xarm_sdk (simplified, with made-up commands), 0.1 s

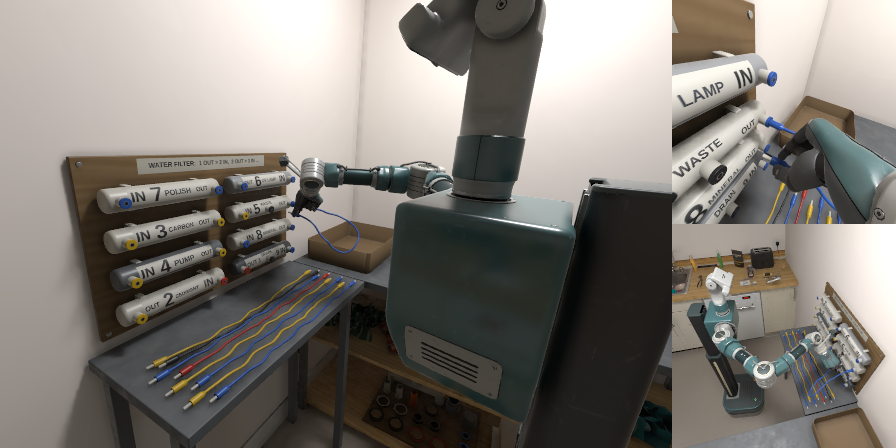R 690 -319 258, 49 7 -87, 31 -95 10, 1, tips 16 36 124, 16 59 125, 7 45 63, -10 43 56, -22 42 51. Base. Camera -34 412 505, 58 -77 -27, -79 -61 5
arm.set_servo_cartesian([690.3, -318.6, 257.8, 173.4, -29.1, 21.1])
arm.set_gripper_position(7)
arm.move_thumb(16.0, 35.9, 124.3)
arm.move_index(15.9, 58.5, 125.3)
arm.move_middle(6.8, 44.9, 62.6)
arm.move_ring(-9.9, 43.4, 56.0)
arm.move_little(-22.1, 41.7, 50.8)
base.move(0.0, 0.0, 0.0)

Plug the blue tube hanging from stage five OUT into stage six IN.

arm.set_servo_cartesian([689.1, -332.9, 284.3, 172.6, -29.2, 19.0])
arm.set_gripper_position(0)
arm.move_thumb(17.1, 47.7, 120.7)
arm.move_index(17.8, 46.7, 121.3)
arm.move_middle(6.8, 44.9, 62.5)
arm.move_ring(-10.0, 43.5, 55.8)
arm.move_little(-21.8, 41.7, 50.7)
